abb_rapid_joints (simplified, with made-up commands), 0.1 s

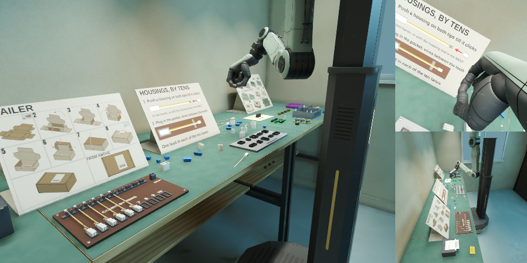R joints 51 -11 127 32 -97 -35, 372 -162 1030, -3 20 -98, 100 -5 -4, 0, tips 23 51 125, 26 66 132, 8 54 75, -14 52 67. Torso joints 834. Base. Camera -208 944 1157, 57 -78 -26, -81 -59 -2
MoveAbsJ [51.4,-11.3,127.1,32.1,-96.7,-35.2], v10, fine, tool0;
g_MoveTo 0.0;
Set_thumb [23.3,51.0,124.9];
Set_index [25.6,66.0,132.1];
Set_middle [8.2,54.1,75.2];
Set_ring [-14.2,52.2,67.2];
Set_torso [834.3];
Set_base [0.0,0.0,0.0];

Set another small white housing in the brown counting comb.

MoveAbsJ [44.7,-7.7,121.9,36.2,-101.1,-39.5], v300, fine, tool0;
g_MoveTo 0.3;
Set_thumb [23.2,51.6,125.9];
Set_index [26.5,59.4,127.3];
Set_middle [8.2,53.4,75.9];
Set_ring [-14.3,52.2,67.2];
Set_base [0.1,0.0,0.0];
